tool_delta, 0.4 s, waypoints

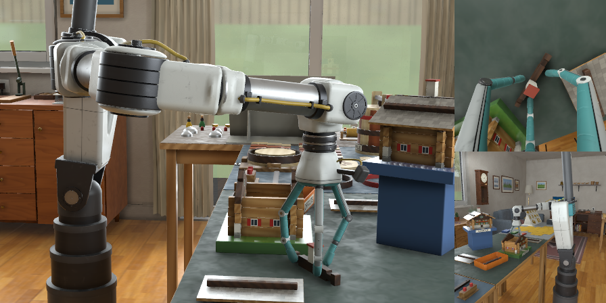R 163 403 1246, 0 100 0, -91 0 -42, 61, tips 0 -20 199, 39 22 200, -39 23 199. Base. Camera 425, 0 16 99, 100 -1 0

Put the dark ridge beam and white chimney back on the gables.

R500499508500500500499t500500500i500500500m500500500 B500500500
